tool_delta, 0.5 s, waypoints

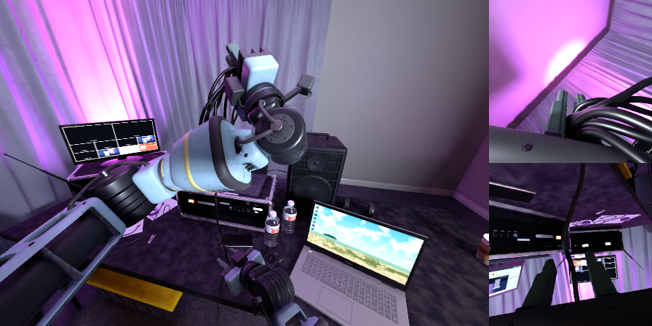R -56 489 392, -57 40 72, -75 12 -65, 39. L -23 -61 397, -39 -62 68, -12 77 63, 11. Head 14 23. Camera 701, 0 39 92, 100 0 0

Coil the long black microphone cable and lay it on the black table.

R501500518500500500461 L500498500500500500489 E501500
